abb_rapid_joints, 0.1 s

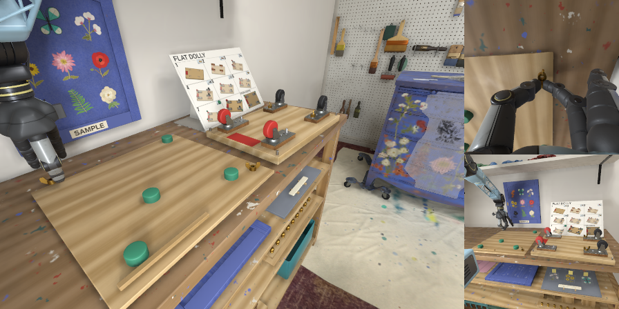R joints -11 63 -11 57 12 61 17, 943 118 49, 0 -1 -100, 95 -30 1, 0, tips 0 -12 176, 30 100 175, 0 10 178, -30 103 172. Torso joints 497. Base. Camera 357 304 321, 42 -77 -48, -89 -46 -4
MoveAbsJ [-10.6,62.6,-10.6,56.8,11.9,61.1,17.4], vmax, fine, tool0;
g_MoveTo 0.0;
Set_thumb [0.0,-11.9,175.9];
Set_index [30.3,100.0,175.1];
Set_middle [0.0,10.4,177.9];
Set_ring [-30.3,103.3,172.3];
Set_torso [497.2];
Set_base [0.0,0.0,0.0];

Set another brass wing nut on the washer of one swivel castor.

MoveAbsJ [-10.3,56.6,-12.8,65.8,14.1,58.4,13.8], vmax, fine, tool0;
Set_thumb [0.0,-5.9,173.9];
Set_index [30.3,109.9,169.4];
Set_middle [0.0,2.2,174.6];
Set_ring [-30.3,98.3,174.3];
Set_torso [498.3];
Set_base [-0.1,0.0,0.0];
